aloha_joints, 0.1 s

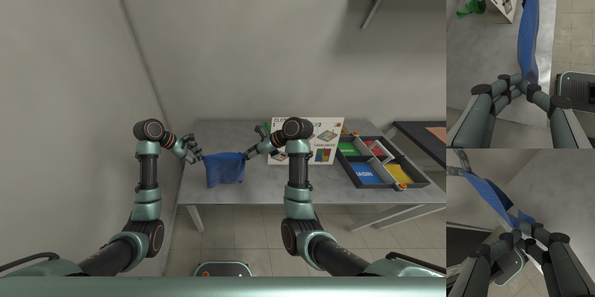R joints 23 -1 108 35 -113 63, 529 -104 1096, 20 55 -81, 75 -62 -23, 0, tips 0 -7 145, 12 6 147, -12 -5 144. L joints 22 -1 108 35 -112 23, 530 105 1090, 20 -55 -81, -98 -12 -17, 0, tips 0 6 145, 12 -5 147, -12 -4 147. Torso joints 836. Base. Head 0 49. Camera 132 0 1595, 66 0 -75, 0 -100 0
[0.390, -0.017, 1.883, 0.612, -1.950, 0.396, 0.00, 0.000, 0.006, 0.145, 0.012, -0.005, 0.147, -0.012, -0.004, 0.147, 0.402, -0.025, 1.889, 0.606, -1.972, 1.100, 0.00, 0.000, -0.007, 0.145, 0.012, 0.006, 0.147, -0.012, -0.005, 0.144, 0.836, 0.000, 0.000, 0.000, 0.000, 0.849]

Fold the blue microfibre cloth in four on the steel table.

[0.468, -0.047, 1.767, 0.517, -1.921, 0.360, 0.00, 0.000, -0.016, 0.133, 0.012, 0.011, 0.139, -0.012, 0.014, 0.138, 0.471, -0.058, 1.792, 0.509, -1.946, 1.105, 0.00, 0.000, 0.007, 0.138, 0.012, -0.007, 0.141, -0.012, -0.011, 0.141, 0.836, 0.000, 0.000, 0.000, 0.000, 0.849]
